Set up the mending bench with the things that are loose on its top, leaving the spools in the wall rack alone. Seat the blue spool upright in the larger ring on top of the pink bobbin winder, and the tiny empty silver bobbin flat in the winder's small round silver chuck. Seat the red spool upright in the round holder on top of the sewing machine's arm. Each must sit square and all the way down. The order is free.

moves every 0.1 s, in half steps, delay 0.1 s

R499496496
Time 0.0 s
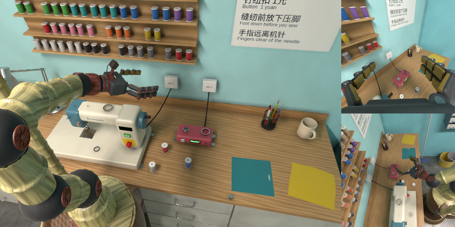C545 R467653448579537549552502415132e412583320

R508506490
R519522481500500500460
R537542469498502506460
R549558458494506517460
R555564454491508526500
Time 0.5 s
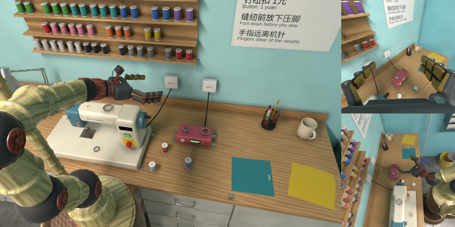C545 R473659444578540548551503414130e410584319

R552562455486510533460
R547558457485512535460
R543554462485514535460
R541550464485512535460
R540546465487512536460
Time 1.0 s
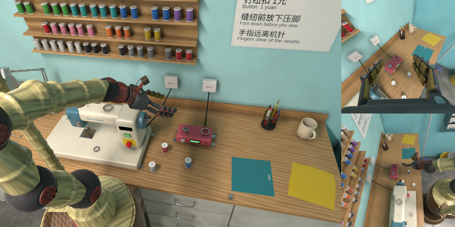C545 R485675434567565536542507409088e403581325

R539544463487512536460
R539544463485512535466
R536544464485512535500
R536546466486512533500
R536546466486512533500
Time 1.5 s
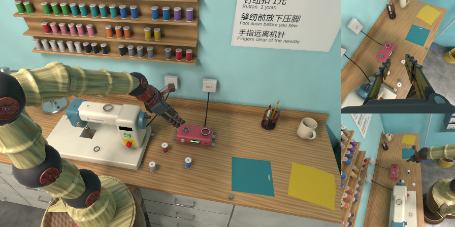C545 R495687427545587521530508405042e405576340

R536548464485512535500
R539548463487512536500
R541552462488510534500
R545556459486510533500
R548562455485512535500
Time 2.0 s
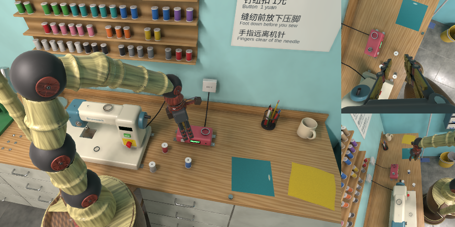C545 R505700419517598508520505402040e422576357

R555568454488512528500
R561574449492510516500
R562576446495510507500
R564576444499512502500
R566576445501514498500
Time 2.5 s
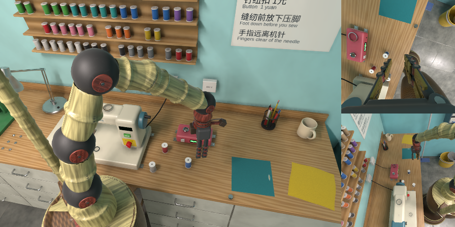C545 R520719407498600500510500400040e447583368

R568576446499516496500
R568576448499516496500
R567576450499516496500
R565578449499516497500
R567578450499516497500
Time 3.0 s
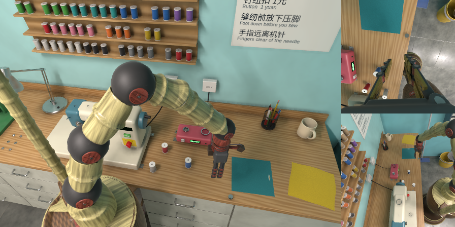C545 R538739394499600501496501400040e468594369

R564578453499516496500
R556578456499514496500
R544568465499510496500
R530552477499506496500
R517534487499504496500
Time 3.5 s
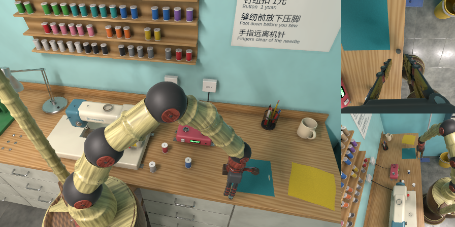C545 R552759383499600501484500401040e487608367

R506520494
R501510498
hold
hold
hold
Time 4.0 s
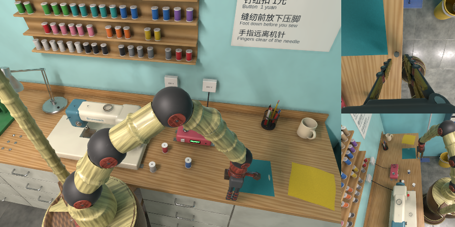C545 R554764382500600500483500401040e491612367

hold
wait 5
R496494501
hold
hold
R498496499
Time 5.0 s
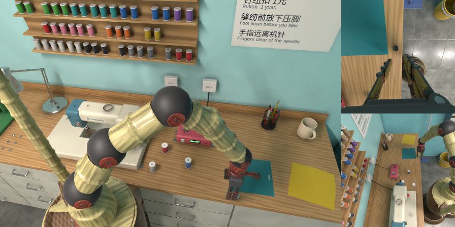C545 R554763382500600500483500401040e490612367

hold
R502498501
R516508502
R533520501
R542532502499502502500
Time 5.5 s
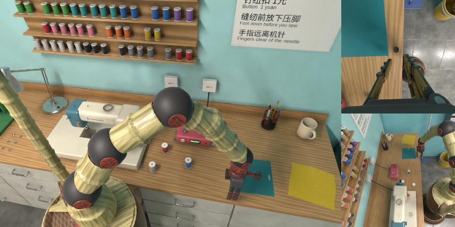C545 R556764382500600500483500401040e492613367

R538540501
R523536502
R506524500
R496510501
hold
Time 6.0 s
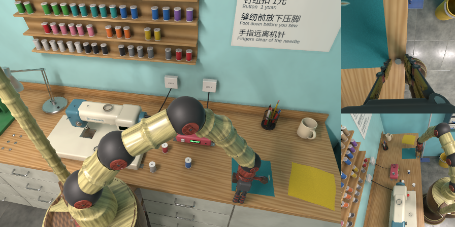C545 R563773382499600500482500402040e499622368

hold
R498496499499500497474
hold
R497496501500500500500
hold
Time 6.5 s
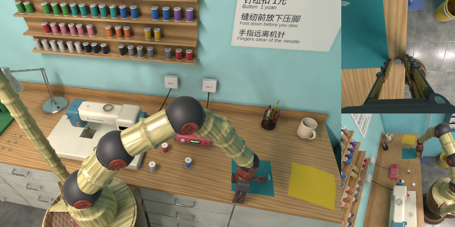C545 R563773382500600500482500402039e499622368

hold
hold
R496496499
hold
hold
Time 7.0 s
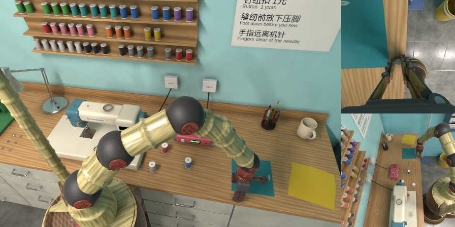C545 R563773382500600500482500402019e499622368

hold
R493478508
R486458521
R473444546500494500500
R456448569500488500500
R446458587500482500500
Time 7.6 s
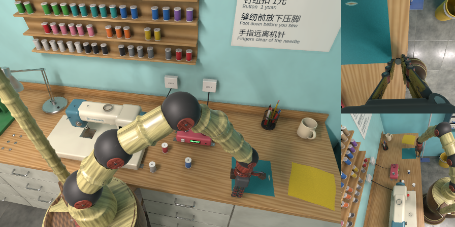C545 R561767386500600500484500401019e495618370

R440466596500478500500
R440474597499474502500
R438478597501472503500
R438482597502472501500
R438482597502474501500
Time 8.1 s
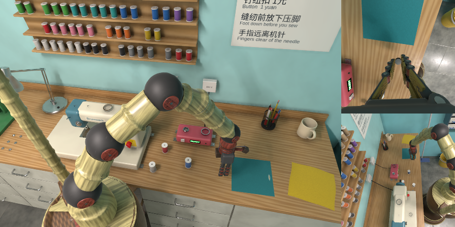C545 R546759410500600499503499400019e484611382

R440482597502478501500
R442480596502480501500
R442478596502482501500
R442474596502480501500
R440472596501478503500
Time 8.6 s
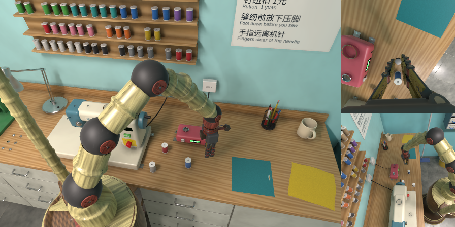C545 R531755435501600499523499403019e474608394

R441474594501476503500
R441478594502474501500
R441482594502474501500
R442484592502476501500
R448486587501478503500
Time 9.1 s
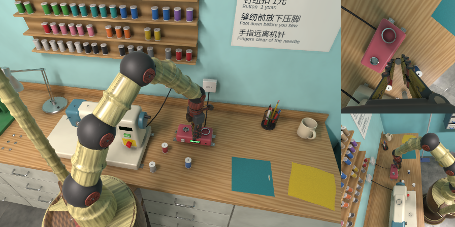C545 R516750460500600499543499410019e465608405

R459492568501484503500
R470496549502490501500
R480500527
R488500515502498501500
R494498504
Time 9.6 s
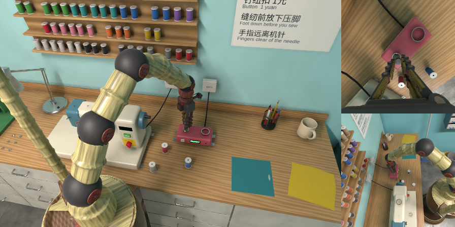C545 R506749477500600499554499416019e460611413

hold
hold
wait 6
R500496494
hold
hold
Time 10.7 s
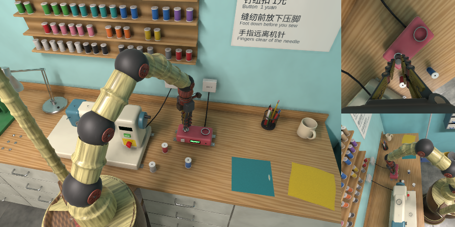C545 R506749477500600499554500416019e459611414

hold
R503510499500498500500
R503522497
R503530497
R501526498
R499520497
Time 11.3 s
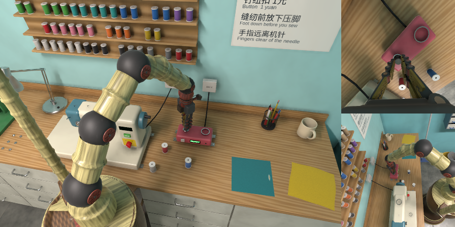C545 R506753477499600499555500416019e461613415

R499514497
R499506496501500498500
hold
hold
R499498497500500500511
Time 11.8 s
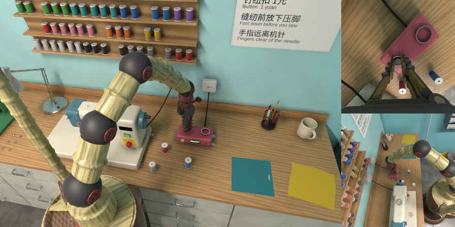C545 R507757477500600500555500416019e462615416

hold
hold
hold
hold
hold
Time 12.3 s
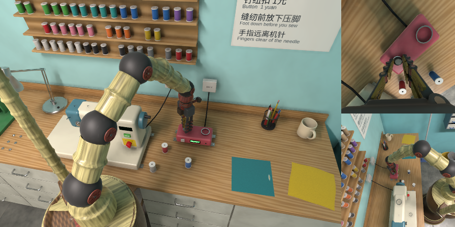C545 R507757477500600499555499416030e462615416

hold
hold
R498478489
R493462478503500499521
R486456461507496492500
R479466446514492486500
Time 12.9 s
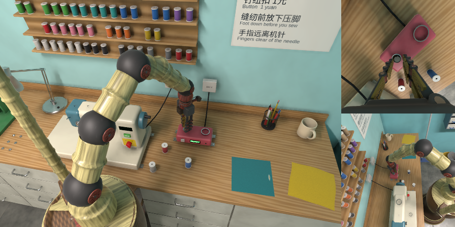C545 R506753475501600501555500416030e460612414

R480478442518488479500
R485486448521486476500
R485494452522484474500
R486496457521484476500
R489496466517488481500
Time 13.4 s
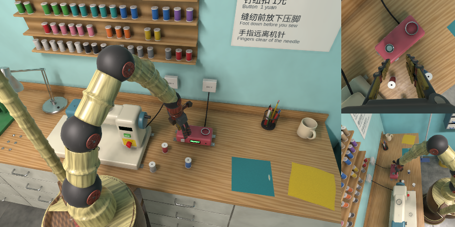C545 R502750462520596519564502423051e451600400

R490498475514492486500
R490496480510494489500
R490498480510494489500
R491496478510494489500
R489500473510494489500
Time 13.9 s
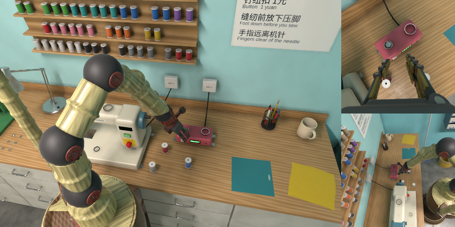C545 R500750457530590531570502429051e444600390

R489500473508494488500
R490502473508494488500
R492502476510494489500
R492502476507498492500
R492500476505502493500
